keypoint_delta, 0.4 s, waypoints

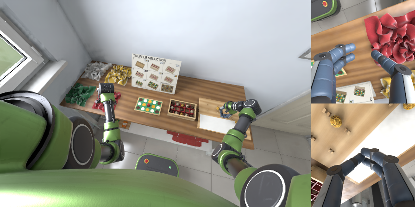R 513 819 365, 1 100 -1, 59 -1 -80, 0, tips 0 -5 145, 12 4 146, -12 4 146. L -341 767 446, 0 100 0, -81 0 59, 32, tips 0 25 145, 12 -24 146, -12 -24 147. Base. Camera 1709, 0 87 49, 100 0 0

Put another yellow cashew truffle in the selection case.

R521479494489501515513500483t500484500i500516500m500516500 L500500500497500503504500497t500500500i500501500m500500500 B500500500
